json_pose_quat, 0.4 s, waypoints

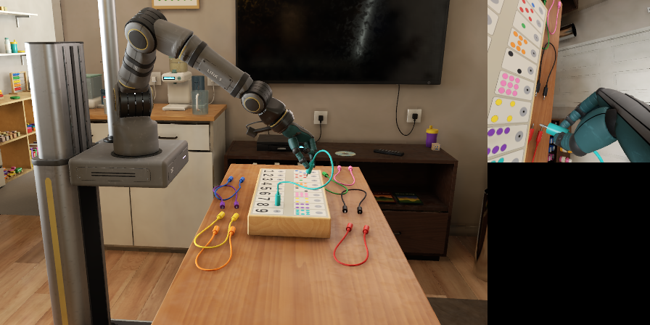R 565 -157 160, 34 -37 -86, 74 67 0, 2, tips 13 29 104, 13 48 106, 5 38 53. Base. Camera 509 -1278 465, -10 96 -26, 100 10 0
{"arm": {"position": [0.565, -0.157, 0.160], "rotation": [0.239, 0.390, 0.883, -0.105], "gripper": 0.002, "thumb": [0.013, 0.029, 0.104], "index": [0.013, 0.048, 0.106], "middle": [0.005, 0.038, 0.053]}, "base": [0.000, 0.000, 0.000]}

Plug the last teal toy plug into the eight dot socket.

{"arm": {"position": [0.581, -0.209, 0.154], "rotation": [0.381, 0.379, 0.825, -0.173], "gripper": 0.000, "thumb": [0.015, 0.045, 0.098], "index": [0.016, 0.031, 0.098]}}
